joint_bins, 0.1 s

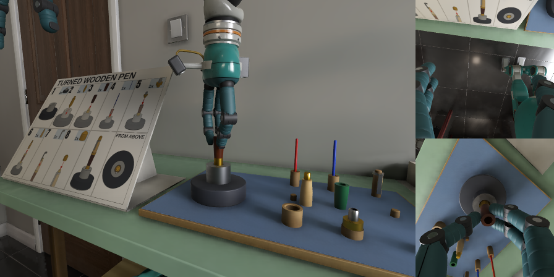R joints 146 19 -104 70 121 -70 38, 506 144 900, 9 5 -99, 81 58 10, 11, tips 0 -13 144, 12 14 146, -12 15 146. L joints 136 113 -71 116 -60 114 -50, 351 390 1057, 0 0 -100, 0 -100 0, 126, tips 0 75 145, 12 -74 147, -12 -74 147. Torso joints 357. Head 22 7. Camera 177 34 940, 92 37 -12, 37 -93 0

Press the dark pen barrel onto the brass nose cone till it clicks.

130 128 127 127 131 127 127 39 128 124 128 128 131 128 128 131 128 128 128 128 128 128 128 128 255 128 128 128 128 128 128 128 128 128 128 128 128
